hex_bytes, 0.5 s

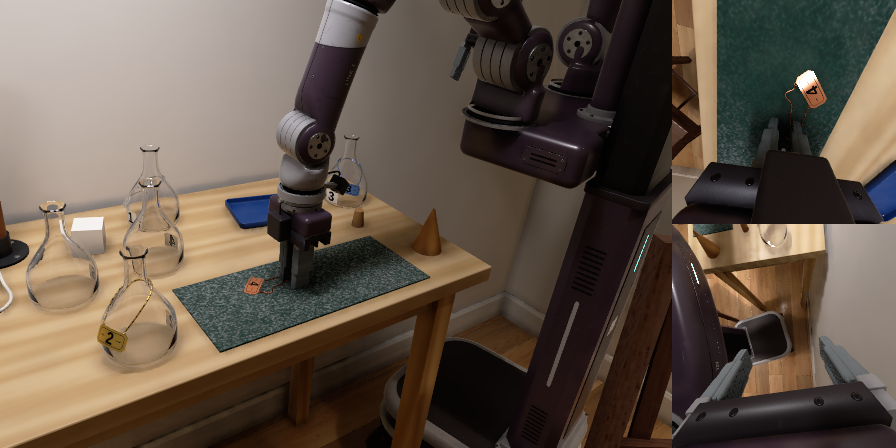R 349 250 1316, -28 91 -31, -67 5 74, 94. L -20 465 732, -1 100 0, -64 0 77, 18. Base. Camera 477, 4 45 89, 100 -10 0

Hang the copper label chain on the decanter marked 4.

8008008008008008000007CE7E97FE8088073CACDF800800800
